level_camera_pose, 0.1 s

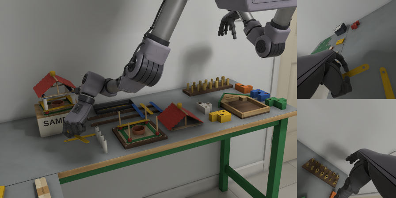R 393 311 1614, 0 100 0, -39 0 92, 96, tips 15 -12 123, 26 105 124, 5 106 125, -16 106 122, -40 102 103. L -308 571 1066, -1 100 0, 57 1 82, 5, tips 15 -31 109, 22 -57 110, 5 -45 65, -12 -42 57, -28 -39 52. Base. Camera 628, -2 37 93, 100 5 0
R598578653500600500461500592096t500500500i500500500m500500500r500500500l500500500 L423643517499600500557501582005t500500500i500500500m500500500r500500500l500500500 B500500500

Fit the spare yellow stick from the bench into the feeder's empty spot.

L427640517500600499567501574000t501495498i500505498r500501501l500501501
